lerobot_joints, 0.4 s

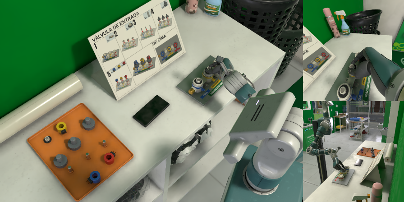R joints -32 26 48 114 7 -56 100, 316 -619 992, 71 -17 -68, -22 -98 2, 6, tips 15 31 125, 16 60 126, 7 44 69, -10 41 61, -21 40 55. Torso joints 812. Base. Camera 147 392 2127, 23 -54 -81, -91 -41 1
{"j1.pos": -31.9, "j2.pos": 26.1, "j3.pos": 47.5, "j4.pos": 114.1, "j5.pos": 7.1, "j6.pos": -55.7, "j7.pos": 99.7, "grip.pos": 6, "thumb_x.pos": 15.3, "thumb_y.pos": 31.4, "thumb_z.pos": 124.6, "index_x.pos": 15.8, "index_y.pos": 60.0, "index_z.pos": 126.0, "middle_x.pos": 6.6, "middle_y.pos": 43.9, "middle_z.pos": 68.7, "ring_x.pos": -10.0, "ring_y.pos": 40.9, "ring_z.pos": 61.3, "little_x.pos": -21.5, "little_y.pos": 40.4, "little_z.pos": 55.2, "t1.pos": 811.9, "forward.pos": 0.0, "left.pos": 0.0, "turn_left.pos": 0.0}

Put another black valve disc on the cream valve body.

{"j1.pos": -31.9, "j2.pos": 24.3, "j3.pos": 46.9, "j4.pos": 113.2, "j5.pos": 4.2, "j6.pos": -50.9, "j7.pos": 101.1, "grip.pos": 0, "thumb_x.pos": 16.0, "thumb_y.pos": 36.6, "thumb_z.pos": 123.6, "index_x.pos": 16.5, "index_y.pos": 54.7, "index_z.pos": 124.5, "middle_x.pos": 6.6, "middle_y.pos": 43.8, "middle_z.pos": 68.9, "ring_x.pos": -10.1, "ring_y.pos": 40.6, "ring_z.pos": 61.3, "little_x.pos": -21.1, "little_y.pos": 40.4, "little_z.pos": 55.0, "t1.pos": 811.4, "forward.pos": 0.0, "left.pos": 0.1, "turn_left.pos": 0.0}
